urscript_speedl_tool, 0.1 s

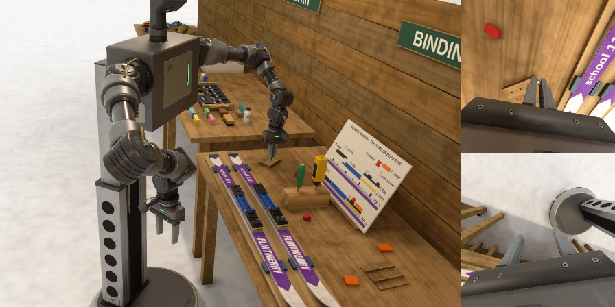R -137 883 1177, 0 100 0, -77 0 63, 58. L 270 925 1915, 0 100 0, -96 0 -28, 8. Base. Camera 1836, 3 44 90, 100 -8 0

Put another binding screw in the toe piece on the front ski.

speedl(in_tool([0.000, 0.000, 0.000, 0.00, 0.00, 0.00]), a=5) # right
rq_move(121) # right
speedl(in_tool([0.236, 0.125, -0.033, 0.00, 0.00, 0.00]), a=5) # left
rq_move(240) # left
set_base([0.000, 0.000, 0.00])
